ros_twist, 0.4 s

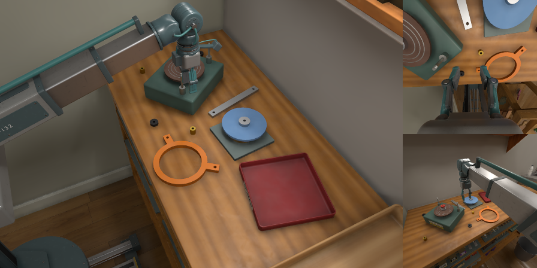R 757 27 181, -1 -1 -100, -2 -100 1, 44. Base. Camera 419 -774 916, 28 60 -75, 90 -44 -1

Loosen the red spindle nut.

twist: {linear: {x: 0.049, y: 0.148, z: 0.031}, angular: {x: -0.03, y: -0.02, z: -2.03}}
gripper: {position: 0.044}
cmd_vel: {linear: {x: 0.000, y: 0.000}, angular: {z: 0.000}}
